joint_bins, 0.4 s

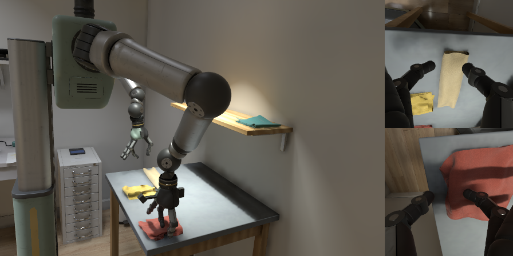R joints 71 57 -124 124 -52 -36 54, 275 -279 35, -1 -4 -100, -8 100 -4, 44, tips 0 -32 145, 23 103 129, 0 30 146, -23 102 129. L joints 92 67 -138 128 -39 -29 -40, 344 302 93, 15 -8 -99, 99 8 15, 40, tips 0 30 145, 23 -100 132, 0 -28 147, -23 -100 131. Torso joints 871. Base. Camera -15 -1034 560, 42 88 -22, 91 -42 7

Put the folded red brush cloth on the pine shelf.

125 127 128 125 131 128 126 89 128 128 128 128 128 128 128 128 128 128 128 128 128 128 128 128 128 128 128 81 128 128 128 128 128 128 128 128 128 128 128 128 128 128 128 128
